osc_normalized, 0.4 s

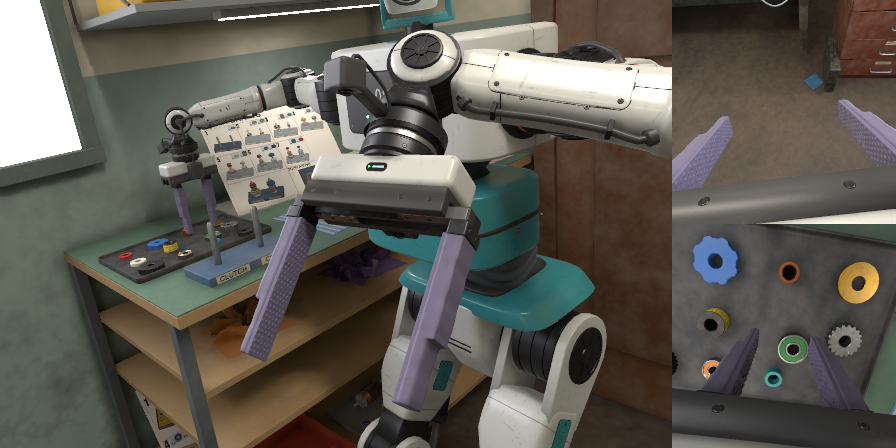R 227 -651 46, 0 0 -100, -99 -11 0, 60. L 511 319 210, 69 20 -69, 29 -96 0, 128. Base. Camera 687 615 429, -53 -78 -31, -79 59 -14

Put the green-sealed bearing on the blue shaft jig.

[-0.047, 0.040, -0.130, 0.000, 0.000, 0.000, 0.13, 0.000, 0.000, 0.000, 0.000, 0.000, 0.000, -1.00, 0.000, 0.000, 0.000]
